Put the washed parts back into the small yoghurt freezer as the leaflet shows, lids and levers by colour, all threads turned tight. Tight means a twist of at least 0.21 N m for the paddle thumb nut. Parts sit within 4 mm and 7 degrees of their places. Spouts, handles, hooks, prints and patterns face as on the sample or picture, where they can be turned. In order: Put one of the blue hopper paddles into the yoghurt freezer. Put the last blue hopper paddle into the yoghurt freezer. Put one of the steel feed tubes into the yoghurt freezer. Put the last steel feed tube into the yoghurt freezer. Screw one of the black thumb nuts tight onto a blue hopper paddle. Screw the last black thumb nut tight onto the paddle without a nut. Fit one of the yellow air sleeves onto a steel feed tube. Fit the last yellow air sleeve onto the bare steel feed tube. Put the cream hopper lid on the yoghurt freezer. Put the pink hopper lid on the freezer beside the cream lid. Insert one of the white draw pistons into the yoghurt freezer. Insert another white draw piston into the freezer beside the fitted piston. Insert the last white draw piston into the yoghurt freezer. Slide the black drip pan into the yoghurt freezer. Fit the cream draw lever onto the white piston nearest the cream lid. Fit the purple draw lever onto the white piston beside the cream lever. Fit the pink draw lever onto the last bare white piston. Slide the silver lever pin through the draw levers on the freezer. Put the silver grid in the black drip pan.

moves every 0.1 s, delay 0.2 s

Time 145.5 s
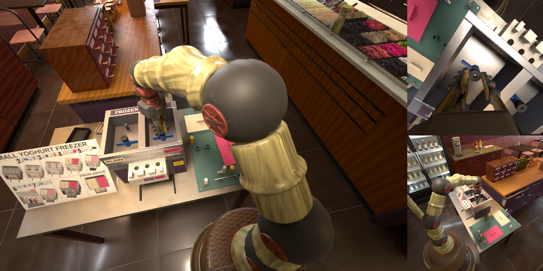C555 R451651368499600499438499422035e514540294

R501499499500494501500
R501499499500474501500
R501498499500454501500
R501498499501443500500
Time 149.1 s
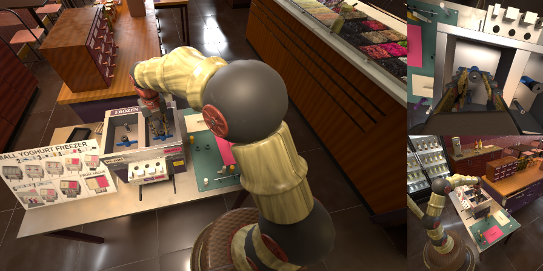C555 R451651367499600499410498456036e514541293

R502498498
hold
hold
hold
R501498499500500500464
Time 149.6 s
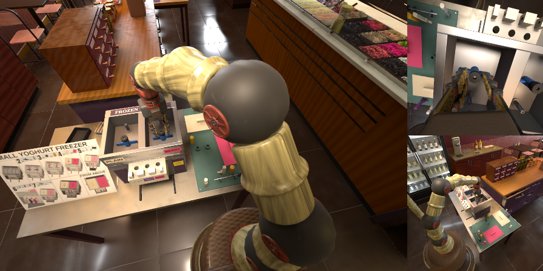C555 R451651367499600499410498456036e514540293

hold
hold
hold
hold
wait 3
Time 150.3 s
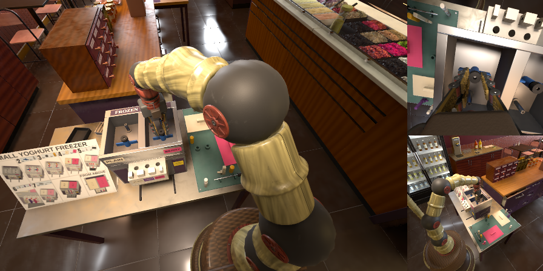C555 R451651367499600499410499456027e514540293

hold
hold
R501498499500505501500
R501498499500525500500
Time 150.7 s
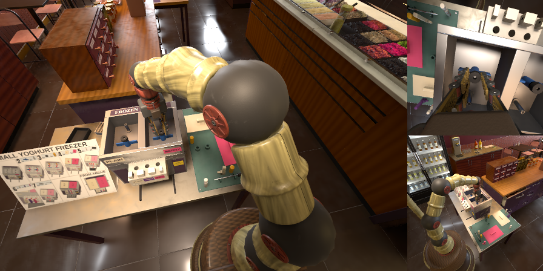C555 R451651367499600499410499457027e514541293

R501498499500546500500
R501498499500558500500
R501498499500560499500
R502498499500560499500
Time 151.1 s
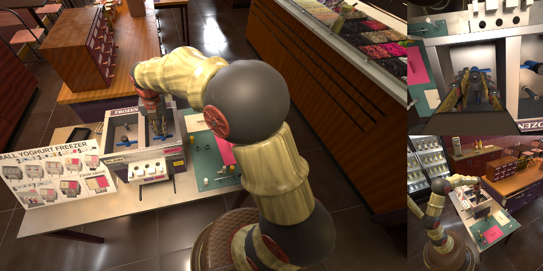C555 R451651367498600499400498507026e514540293

R502498499500560499500
R502498499499560499500
R502498499499560499500
R502498498499560499500
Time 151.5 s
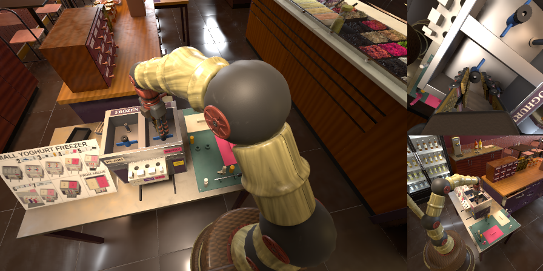C555 R451651367498600500438499578026e514540293

R502498498499560499500
R502498498499560499500
R502498497499560499500
R502498497499560499500
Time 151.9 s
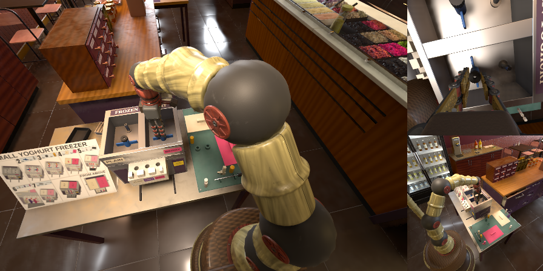C555 R451651367499600500516500599026e514540292

R502498497499560500500
R502498497499560500500
R501498497499560500500
R501498497498560500500
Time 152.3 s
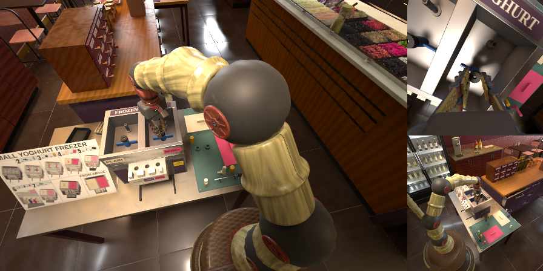C555 R451651367499600500584501554026e514540292

R501497497498560500500
R501497497499560500500
R500497497499560499500
R500497497499560499500
